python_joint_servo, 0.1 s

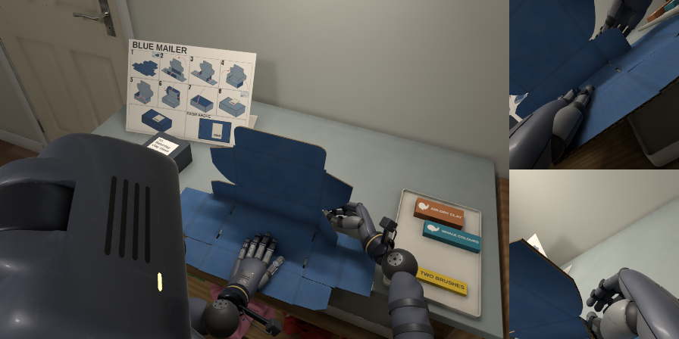R joints 24 32 -26 86 97 -34 21, 611 -118 868, 6 97 -25, 100 -6 -1, 7, tips 13 42 121, 21 63 126, 4 64 125, -12 63 122, -27 66 109. L joints 18 16 -73 110 -40 -83 77, 437 -12 744, 46 0 -89, -89 -3 -46, 30, tips 55 -104 74, 24 -144 95, 1 -155 100, -18 -145 95, -40 -123 85. Torso joints 642. Base. Camera -27 -184 1601, 67 28 -69, 40 -92 1
right.servo_j([0.414, 0.567, -0.451, 1.506, 1.690, -0.595, 0.374])
right.gripper.move(0.007)
right.move_thumb(0.013, 0.042, 0.121)
right.move_index(0.021, 0.063, 0.126)
right.move_middle(0.004, 0.064, 0.125)
right.move_ring(-0.012, 0.063, 0.122)
right.move_little(-0.027, 0.066, 0.109)
left.servo_j([0.317, 0.282, -1.280, 1.921, -0.699, -1.451, 1.346])
left.gripper.move(0.030)
left.move_thumb(0.055, -0.104, 0.074)
left.move_index(0.024, -0.144, 0.095)
left.move_middle(0.001, -0.155, 0.100)
left.move_ring(-0.018, -0.145, 0.095)
left.move_little(-0.040, -0.123, 0.085)
torso.move(0.642)
base.move(0.000, 0.000, 0.000)

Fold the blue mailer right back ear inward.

right.servo_j([0.444, 0.549, -0.495, 1.496, 1.646, -0.590, 0.456])
right.gripper.move(0.028)
right.move_thumb(0.018, 0.020, 0.126)
right.move_middle(0.004, 0.064, 0.124)
left.servo_j([0.327, 0.280, -1.268, 1.912, -0.628, -1.441, 1.310])
left.gripper.move(0.015)
left.move_thumb(0.056, -0.103, 0.075)
left.move_index(0.028, -0.139, 0.101)
left.move_middle(0.007, -0.147, 0.108)
left.move_ring(-0.017, -0.143, 0.098)
